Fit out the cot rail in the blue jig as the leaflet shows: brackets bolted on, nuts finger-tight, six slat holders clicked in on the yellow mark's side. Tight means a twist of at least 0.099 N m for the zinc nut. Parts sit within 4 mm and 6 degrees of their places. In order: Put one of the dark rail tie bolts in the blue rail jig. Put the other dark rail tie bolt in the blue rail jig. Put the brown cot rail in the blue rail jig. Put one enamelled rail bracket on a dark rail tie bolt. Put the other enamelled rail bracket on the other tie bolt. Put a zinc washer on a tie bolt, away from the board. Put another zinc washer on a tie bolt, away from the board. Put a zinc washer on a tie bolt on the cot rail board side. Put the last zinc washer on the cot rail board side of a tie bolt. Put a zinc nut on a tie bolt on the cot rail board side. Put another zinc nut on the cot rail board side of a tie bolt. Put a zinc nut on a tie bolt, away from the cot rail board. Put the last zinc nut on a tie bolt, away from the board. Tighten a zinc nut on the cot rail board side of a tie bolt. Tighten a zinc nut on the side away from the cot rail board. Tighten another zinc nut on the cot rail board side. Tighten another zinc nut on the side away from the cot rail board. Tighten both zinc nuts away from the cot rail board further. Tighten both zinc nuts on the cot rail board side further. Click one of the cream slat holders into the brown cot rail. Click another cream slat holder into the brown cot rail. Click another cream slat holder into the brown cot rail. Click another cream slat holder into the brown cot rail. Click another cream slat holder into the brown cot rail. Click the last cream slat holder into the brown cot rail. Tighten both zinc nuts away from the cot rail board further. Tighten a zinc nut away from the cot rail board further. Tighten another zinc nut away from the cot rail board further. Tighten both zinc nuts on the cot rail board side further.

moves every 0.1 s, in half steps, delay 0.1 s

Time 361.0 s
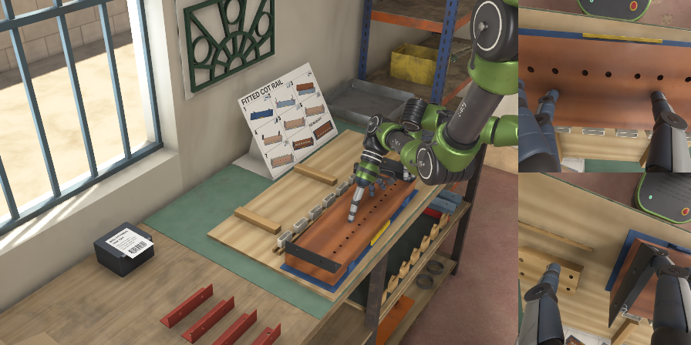C533 R619735629507599508474509404126t500425646i512565650m488604628e678666556 L573739574499600501439500421126t500577645i512397628m488425647e599660506

R501500506507556507500
R505500509507558507500
R509500509509560507500
R511498511509554507500
R498490518506520503500
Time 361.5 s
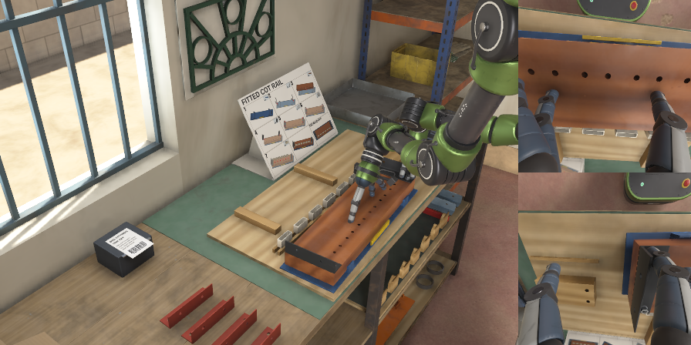C533 R625735628507600507444509418126t500425646i512567649m488604628e676666557 L573739574499600501439500421126t500577645i512397628m488425647e599660506

R479482526504480500500
R467482522500448496500
R464486514498432496500
R468500500497426494500
R471512491497428494500
